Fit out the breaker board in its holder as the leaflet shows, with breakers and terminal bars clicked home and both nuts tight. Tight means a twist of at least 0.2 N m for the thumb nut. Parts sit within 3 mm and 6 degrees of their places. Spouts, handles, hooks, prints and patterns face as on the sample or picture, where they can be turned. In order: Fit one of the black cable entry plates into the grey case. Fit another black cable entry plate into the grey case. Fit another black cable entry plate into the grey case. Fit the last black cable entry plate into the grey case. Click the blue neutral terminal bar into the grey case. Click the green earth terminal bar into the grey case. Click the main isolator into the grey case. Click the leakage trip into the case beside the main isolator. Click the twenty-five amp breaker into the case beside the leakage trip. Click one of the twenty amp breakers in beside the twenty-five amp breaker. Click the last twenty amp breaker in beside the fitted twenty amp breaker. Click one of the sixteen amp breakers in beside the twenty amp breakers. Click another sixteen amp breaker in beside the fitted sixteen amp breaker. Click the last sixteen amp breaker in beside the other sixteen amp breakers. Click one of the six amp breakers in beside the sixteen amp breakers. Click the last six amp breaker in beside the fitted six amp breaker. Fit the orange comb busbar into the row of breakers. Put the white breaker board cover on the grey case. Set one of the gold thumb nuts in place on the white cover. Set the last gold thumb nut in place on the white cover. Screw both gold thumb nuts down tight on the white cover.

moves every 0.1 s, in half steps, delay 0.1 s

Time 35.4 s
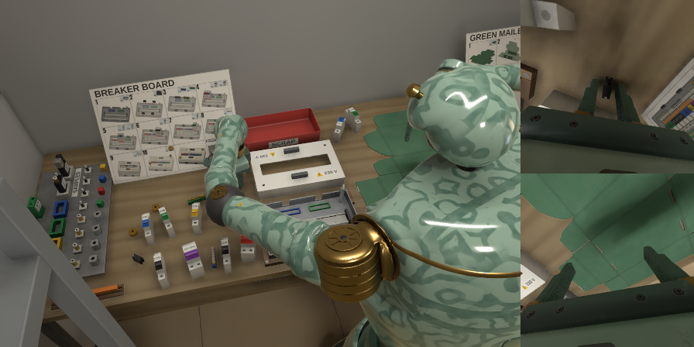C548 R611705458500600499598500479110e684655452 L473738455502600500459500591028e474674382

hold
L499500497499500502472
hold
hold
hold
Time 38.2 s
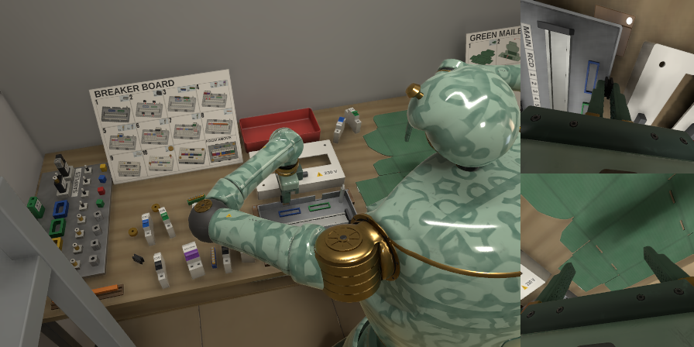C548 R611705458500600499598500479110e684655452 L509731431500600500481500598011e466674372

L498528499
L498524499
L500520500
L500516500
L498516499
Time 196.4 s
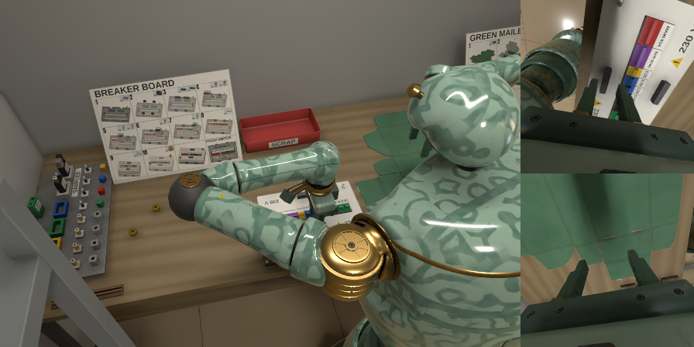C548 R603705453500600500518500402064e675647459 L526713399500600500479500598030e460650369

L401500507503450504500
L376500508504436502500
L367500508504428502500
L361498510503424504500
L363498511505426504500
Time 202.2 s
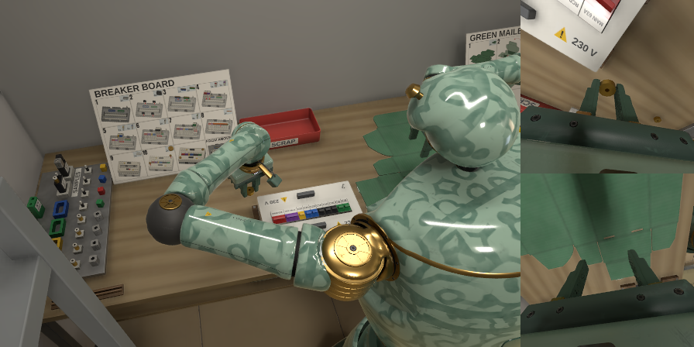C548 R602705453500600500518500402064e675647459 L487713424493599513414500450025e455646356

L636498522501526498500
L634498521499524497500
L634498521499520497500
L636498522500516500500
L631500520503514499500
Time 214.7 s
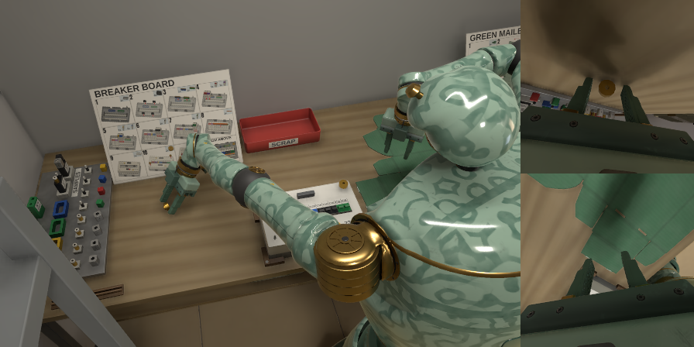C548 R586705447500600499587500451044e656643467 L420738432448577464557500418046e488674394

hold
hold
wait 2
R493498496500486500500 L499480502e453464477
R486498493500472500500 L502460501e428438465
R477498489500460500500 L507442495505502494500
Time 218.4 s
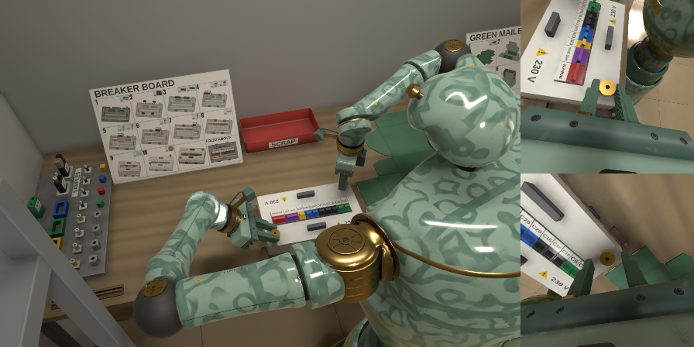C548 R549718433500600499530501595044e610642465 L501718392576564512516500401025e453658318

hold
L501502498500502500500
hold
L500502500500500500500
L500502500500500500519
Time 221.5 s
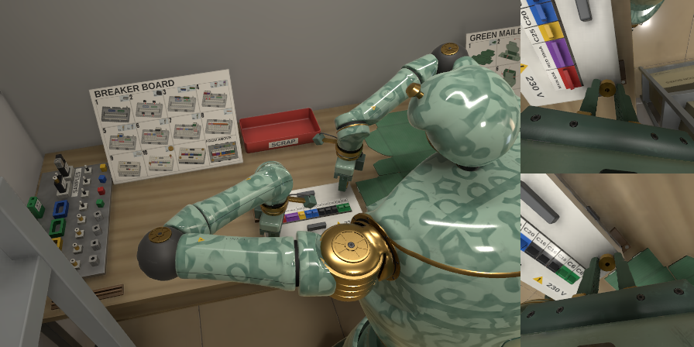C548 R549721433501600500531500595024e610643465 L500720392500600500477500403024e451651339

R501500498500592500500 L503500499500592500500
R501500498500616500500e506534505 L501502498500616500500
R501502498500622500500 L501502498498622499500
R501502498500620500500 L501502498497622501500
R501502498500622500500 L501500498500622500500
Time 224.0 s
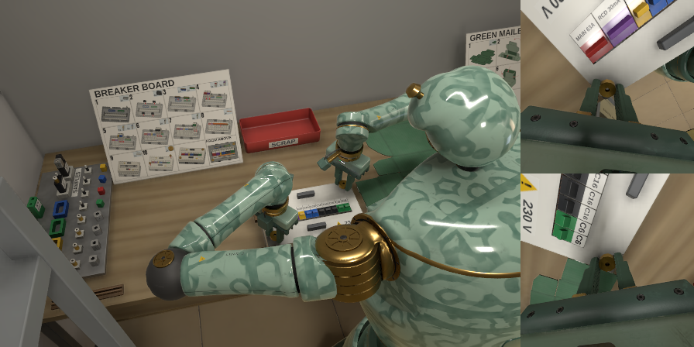C548 R549721432500600500442500582024e614672464 L500721392501600500562500421024e453665336

R501502498502572501500 L501500498500572500500
R501502498500528500500 L501500498500528500500
R501502498500506500500
hold
hold
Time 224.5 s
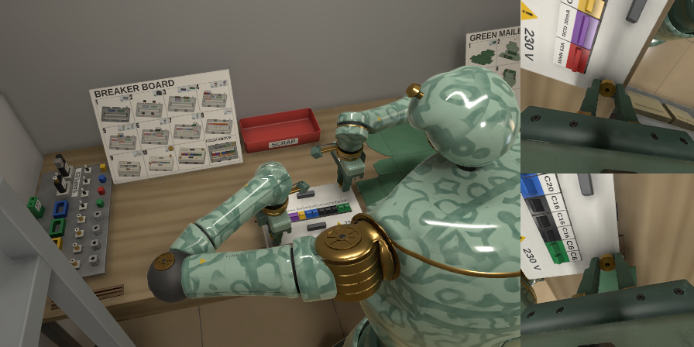C548 R548721432500600500472500596024e614674463 L500721392501600500533500406024e453666336

R501502498500450500510 L501500498500450500510
R501500498500402500500 L501500498500400500500
R500500500500382500500 L500500500500378500500
R500498500500380500500 L500498500500378500500
R500498500500380500500 L502498501500378500500
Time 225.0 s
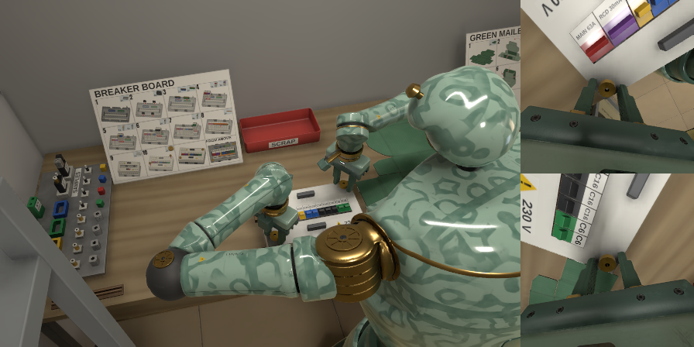C548 R548721432500600500419500559034e614669464 L500721392501600500585500447034e453665336

R501498498500380500500 L500498500502376501500
R500498500500380500500 L500500500502376501500
R500498500500380500500 L501500498500376500500
R500498500500382500500 L500498500500376500500
R501498498500380500500 L500498500500376500500
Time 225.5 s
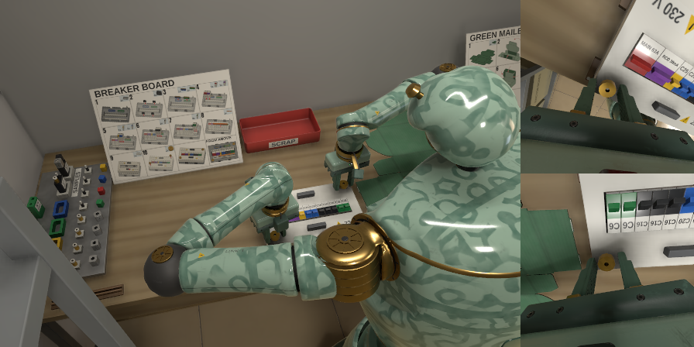C548 R548721432500600500411500455034e613659466 L500721392500600500584500554034e452662337

R501498498500382500500 L500498500500378500500e499482506
R500498500500382500500 L501500498500378500500
R500498500500382500500 L503500499500378500500
R500500500500382500500 L503500499500380500500
R500498500500380500500 L500498500500378500500
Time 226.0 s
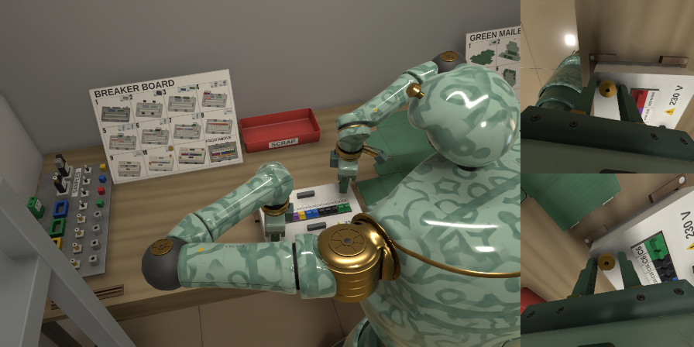C548 R548721432500600500498500400034e611650466 L500721392500600500489500599034e452658338

R500498500501382498500 L500498500500378500500
R501498498501382498500 L500498500500378500500
R501498498500382500500 L500498500502378501500
R502498501498380499500 L501500498502378501500
R500498500498380499500 L503500499500376500500
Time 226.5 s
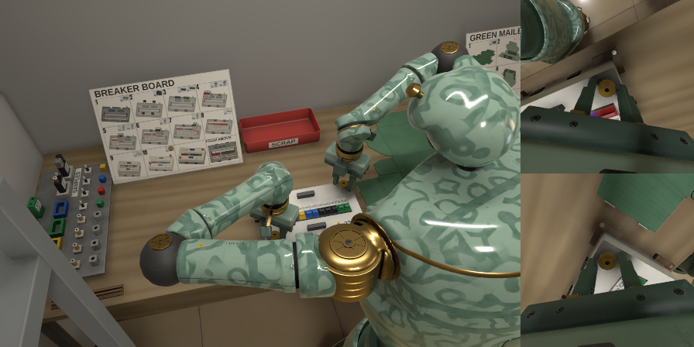C548 R549721432500600500587500451034e609642465 L500721392500600500406500534034e452656339

R500500500500380500500 L501498498500376500500
R500500500500382500500 L500498500500378500500
R501498498500380500500 L501500498501376498500
R501498498500380500500 L500498500501376498500
R501498498500380500500 L501498498500378500500e500482504
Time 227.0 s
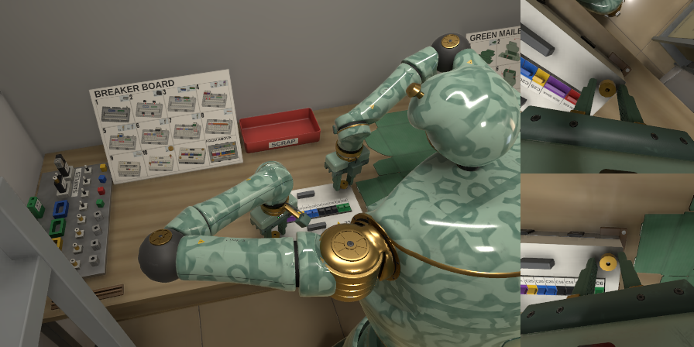C548 R549721432500600500584500555034e607636463 L500721392500600500428500430034e452653339

R500498500501390498500 L503498499500386500500
R500500500500428500500 L502500501502426501500
R500500500500474500500
L501498498500496500500
L501498498
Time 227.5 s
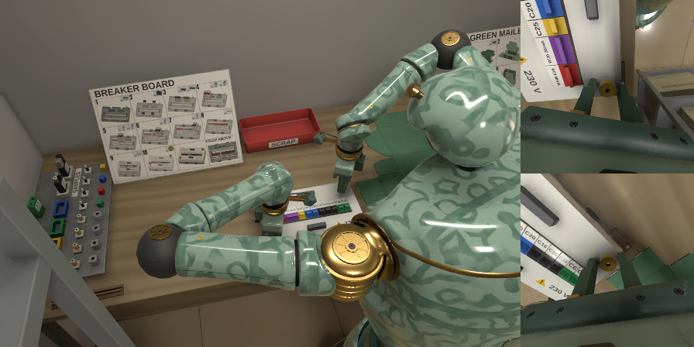C548 R548721432500600500534500594034e606633462 L500721392500600500486500401034e451650340

R501498498500500500500
hold
R501498498500508500480 L500500500500508500479
R502500501500548500500 L500500500500550500500
R502500501500592500500 L500500500500594500500
R501500498500614500500 L500500500500618500500
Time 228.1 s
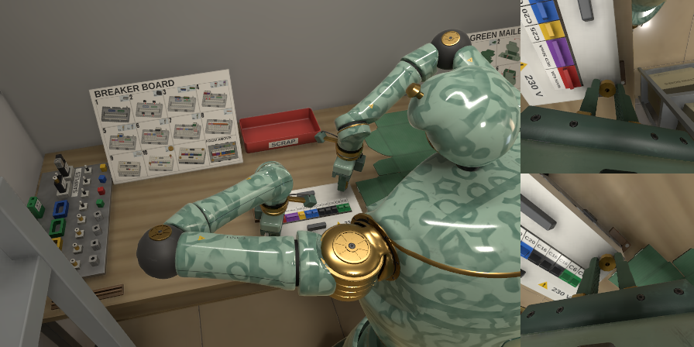C548 R549721433500600500547500588025e606633462 L500721392500600500472500404024e451651340

R499500497500618500500e507524508 L500500500500624500500
R499500497500618500500 L500500500500622500500
R499500497499620502500 L500500500500622500500
R499500497499620502500 L500500500500624500500
R497500496499620502500 L502500501499624502500
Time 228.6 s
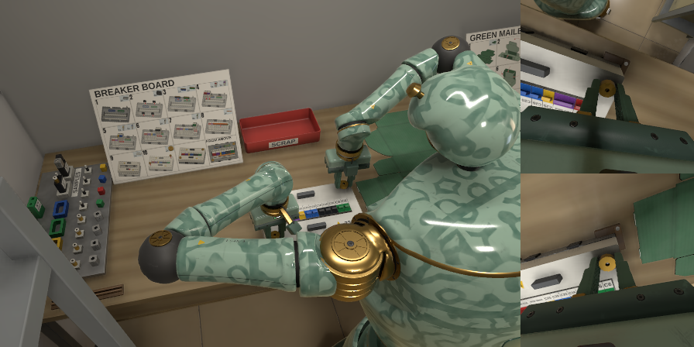C548 R549721433500600500600500503025e608638464 L500721392500600500402500480024e451654339

R497500496501620503500 L502500501499624502500
R497500496501620503500 L502500501500622500500
R496500498499620502500 L502500501500622500500
R495500497499618502500 L502500501500622500500
R495502497501618503500 L502500501500624500500
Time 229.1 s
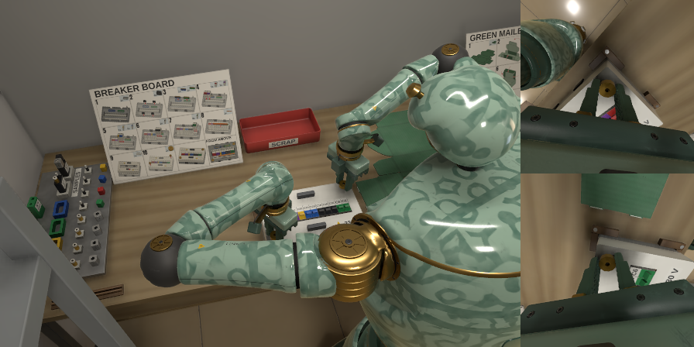C548 R549721433501600500549499413025e610645465 L500721392499600500439500579024e452657339

R494502499501618503500 L503500499498622499500
R496502500501620503500 L503500499498622499500
R496502500501620503500e506542501 L503500499498624499500
R496502500502620501500 L503500499498624499500
R496502500502618501500 L503500499498622499500
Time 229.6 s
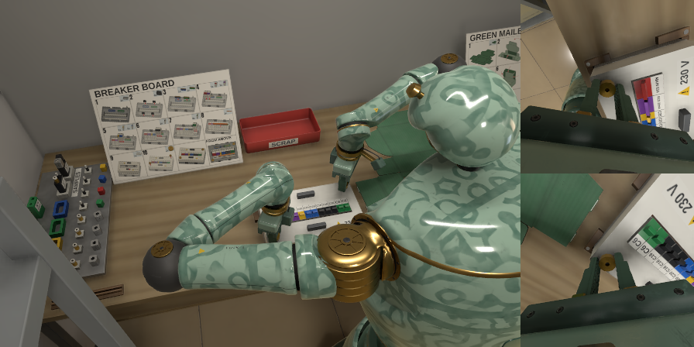C548 R549721432501600499446500416025e612653466 L500721392499600500545500589024e452660338

R495502502502620501500 L503500499498624499500
R496502503502622501500 L503500499498624499500
R496502503502620501500 L503500499498622499500
R497502501502620501500 L501500498498622499500
R499502502502618501500 L501500498500622500500
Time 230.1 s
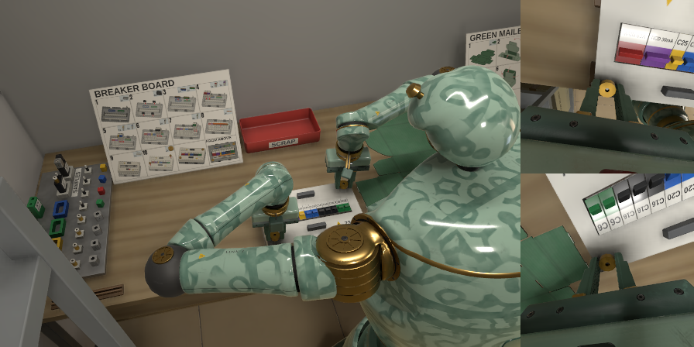C548 R549721432500600499402500518025e613664465 L500721392500600500599500489024e452664337

R499502502502620501500 L501500498500624500500
R499502502502620501500 L501500498498624499500
R499502502502614501500 L501500498498616499500
R500502500502572501500 L501500498500572500500e500500500
L501500498500528500500
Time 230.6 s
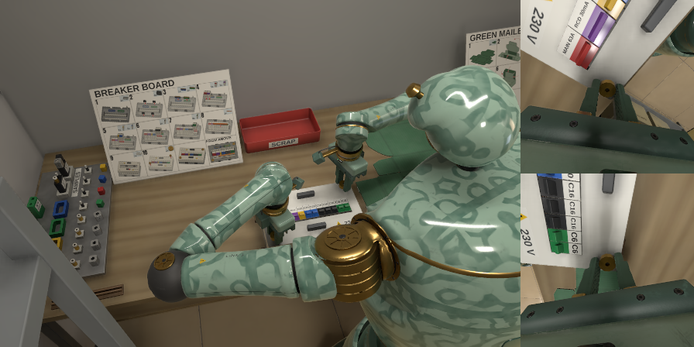C548 R548721432500600500458500591025e614671464 L500721392501600500545500411024e453666336

hold
R500502500500500500500
hold
hold
R500502500500452500510 L500500500500450500510
R500502500500402500500 L500500500500400500500
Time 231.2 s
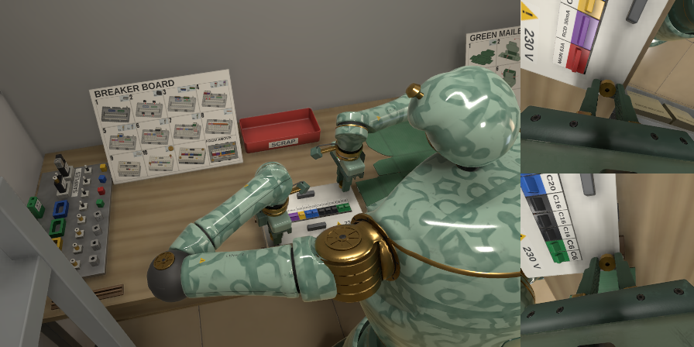C548 R548721432500600500469500595025e614673463 L500721392501600501533500406024e453666336

R500500500500380500500 L500500500500378500500
R500498500500380500500 L502498501500378500500
R501498498500380500500 L503498499500376500500
R501498498500380500500 L501498498500376500500
R500498500500380500500 L501500498500376500500
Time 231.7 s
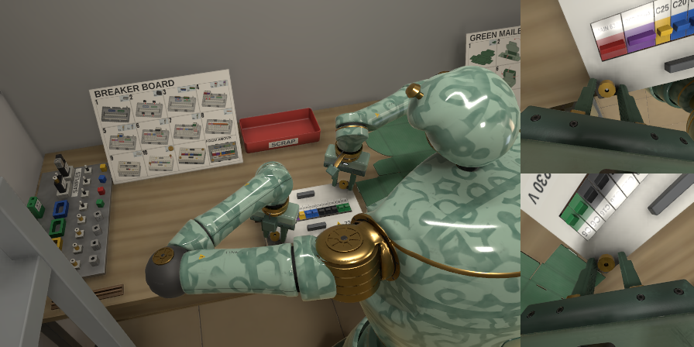C548 R548721432500600500404500526035e613663465 L500721392500600500598500479034e452663337

R500498500498382499500 L500498500502378501500
R500498500498380499500 L500498500502376501500
R500498500500380500500 L500498500500376500500
R501498498499382502500 L501500498500376500500
R501498498500380500500 L500500500500376500500
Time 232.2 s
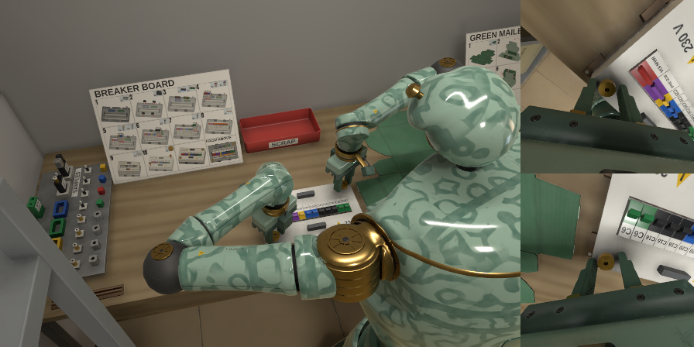C548 R548721432500600500432500427035e611654466 L500721392500600500562500579034e452660338

R502500501500380500500 L501500498500376500500
R500500500500380500500e496478498 L500498500500376500500
R500498500500380500500 L500498500500378500500
R501498498500380500500 L500500500500376500500
R501498498500380500500 L501500498500376500500
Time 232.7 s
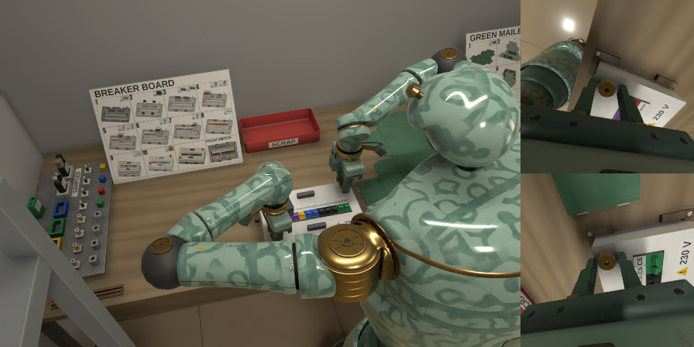C548 R548721432500600500534500406035e610646466 L500721392500600500456500590034e452658338

R501498498500380500500 L501498498502378501500
R500498500501380498500 L503498499502376501500e498480504
R500498500501382498500 L502498501500376500500
R500500500500380500500 L500500500500376500500
R502500501498380499500 L501500498500378500500
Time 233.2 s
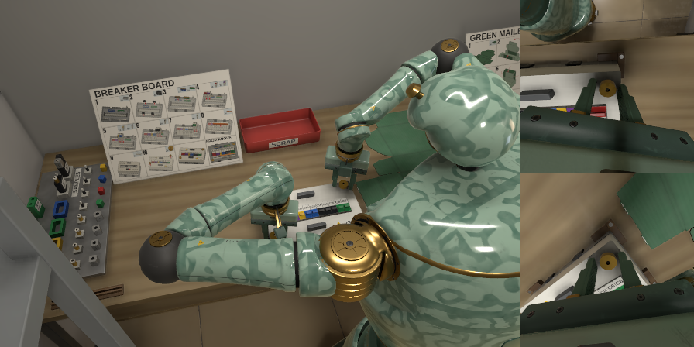C548 R548721432500600500600500497035e608638464 L500721392500600500401500487034e451653340

R503498499500380500500 L501498498501378498500
R501498498500388500500 L500498500501386498500
R500498500501430498500 L501500498500426500500
R500500500501474498500 L501500498500472500500
hold
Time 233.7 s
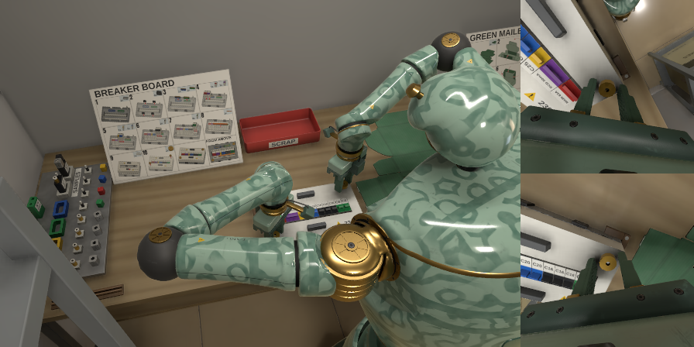C548 R549721432500600500569500573035e607634463 L500721392500600499446500416034e451652340

L500498500
R501498498500508500479 L502498501500508500479
R500498500500548500500 L502498501500550500500
R499500497499592502500 L501500498500596500500
R499500497499616502500 L500500500500620500500
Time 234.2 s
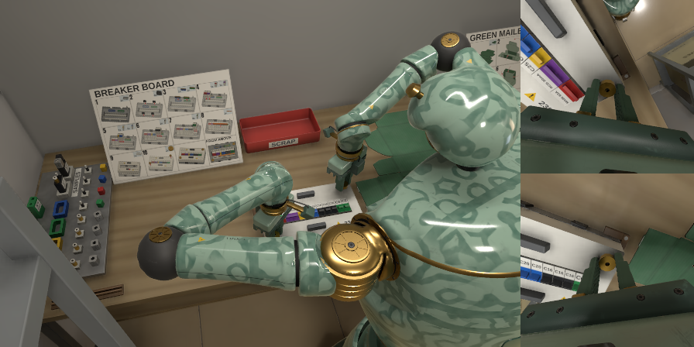C548 R549721433501600500576499565025e607635463 L500721392501600499436500423024e451652340

R499500497499622502500 L500500500500624500500
R499500497499624502500 L502500501500624500500
R499500497499620502500 L502500501500622500500
R496500498499620502500 L502500501500624500500
R496500498501620503500 L502500501500622500500
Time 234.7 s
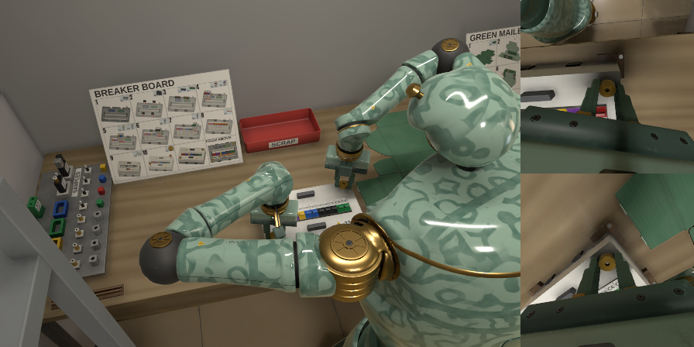C548 R549721433501600500593499464025e609640464 L500721392500600499403500523024e452655339

R496500498501622503500e508534506 L502500501500624500500
R496500498501622503500 L502500501500624500500
R496500498501622503500 L502500501500624500500
R496500498501622503500 L503500499500624500500
R496500498501622503500 L503500499498624499500
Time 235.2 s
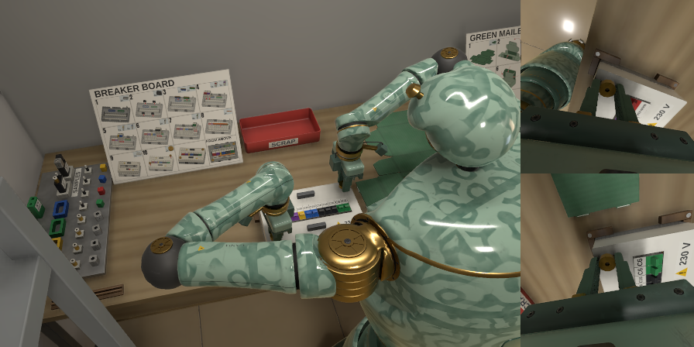C548 R549721432501600500512500401025e611647466 L500721392499600500477500597024e452658338

R496500500501620503500 L503500499498622499500
R496500500501620503500 L503500499498622499500
R497500501502622501500 L503500499498626499500
R497500501502622501500 L503500499498624499500
R497500501502624501500 L503500499500624500500
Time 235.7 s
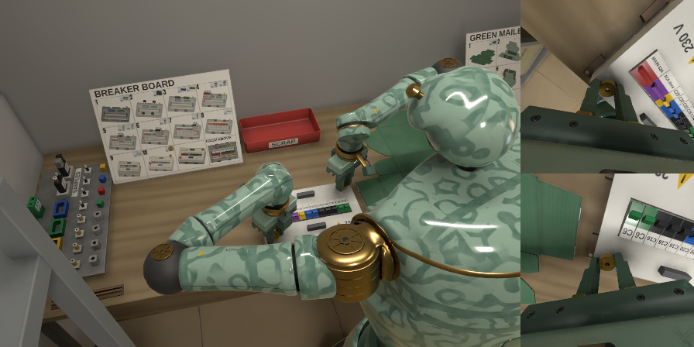C548 R549721432500600500412500452025e613658466 L500721392500600500585500553024e452662337

R497500501502624501500 L503500499500624500500e501504498
R497500501502622501500 L503500499498624499500
R497500501502622501500 L503500499498624499500
R497500501502620501500 L503500499500624500500
R498500499502622501500 L503500499500626500500
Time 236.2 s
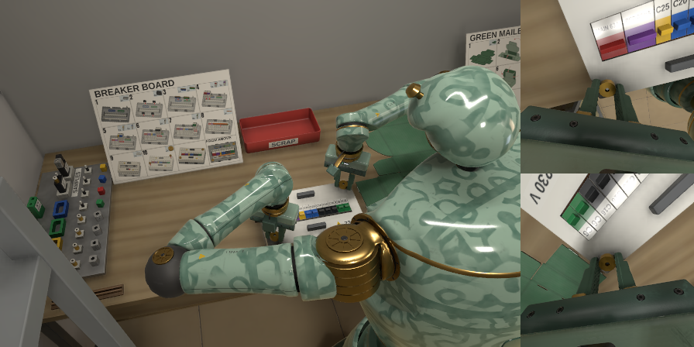C548 R549721432501600500412500547025e613665465 L500721392500600500590500457024e452663337

R500500500501614503500 L503500499498616499500
R500500500501574503500 L503500499498574499500
R500500500499530502500 L503500499500528500500
R500500500500506500500
hold
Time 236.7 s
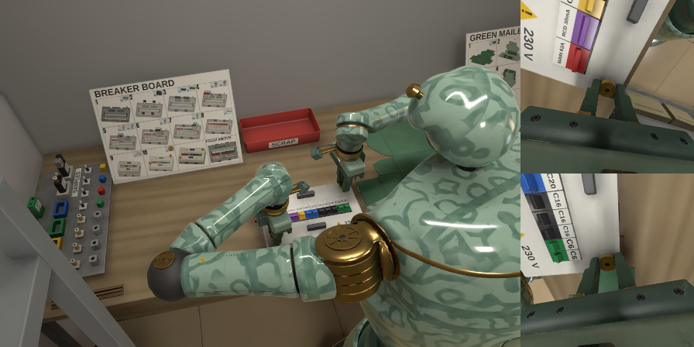C548 R548721432500600500469500595025e614672464 L500721392500600500533500406024e453666336

R500500500500492500510 L502500501500490500510
R500500500500452500500 L502500501500450500500
R500500500500408500500e499478506 L500500500500404500500
R501500498500384500500 L501498498500380500500
R501498498500380500500 L501498498502376501500
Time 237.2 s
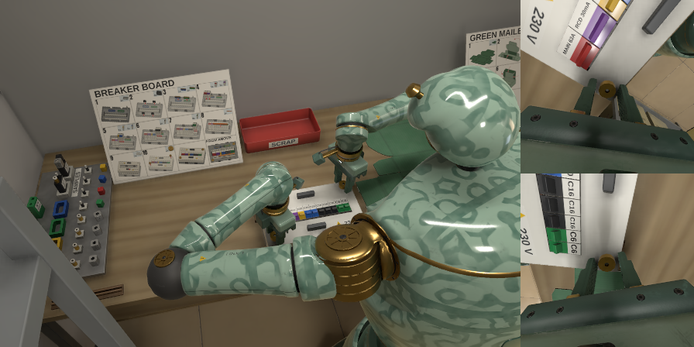C548 R548721433500600500440500580035e614669464 L500721392500600500563500422034e453665337

R500498500500380500500 L501498498502376501500
R500498500500380500500 L500500500502376501500
R501498498500382500500 L500500500501378498500
R501498498498380499500 L500498500501376498500
R501498498498380499500 L501498498500376500500
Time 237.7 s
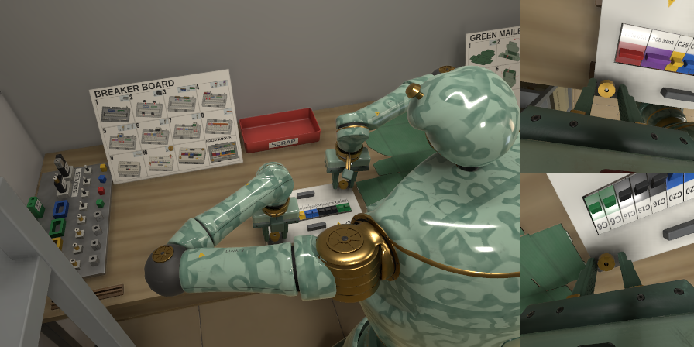C548 R548722432500600500401500483035e613660466 L500721392500600500597500523034e452662337

R500498500500382500500 L501498498500378500500
R500498500500382500500 L500500500500378500500
R500498500500380500500 L500500500500376500500
R500498500500380500500 L501500498500376500500
R501500498500382500500 L501498498500378500500
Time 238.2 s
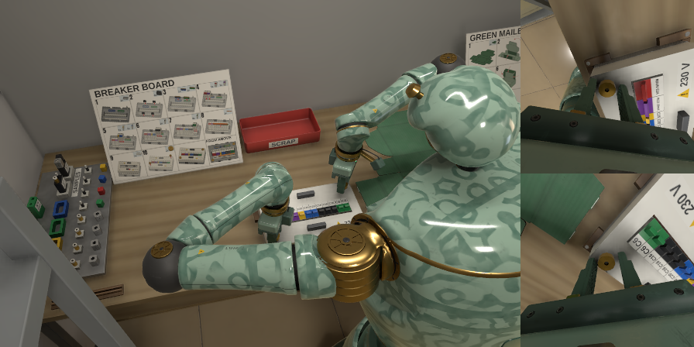C548 R548721432500600500470500405035e611650466 L500721392500600500521500598034e452659338

R501498498500380500500 L500498500500376500500
R501498498500380500500 L500498500500374500500
R500498500500380500500 L500500500500376500500e499482506
R502500501500380500500 L501500498500376500500
R502498501500380500500 L503498499500376500500
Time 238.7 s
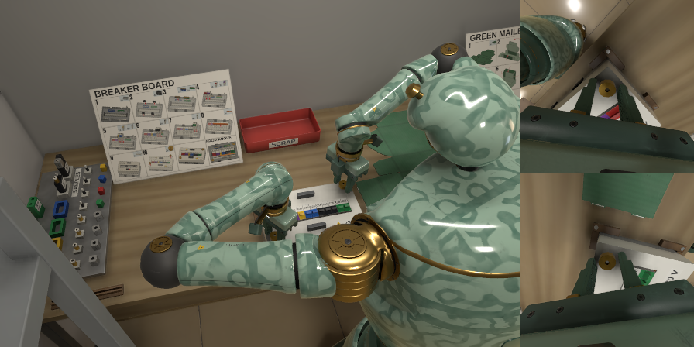C548 R548721432500600500578500437035e609641465 L500721392500600500414500552034e451655339

R501498498499382497500 L503498499500378500500
R501498498501380498500 L500500500500376500500
R500500500500382500500 L498500499500378500500
R500500500500380500500 L501498498500376500500
R500498500500380500500 L503498499500384500500
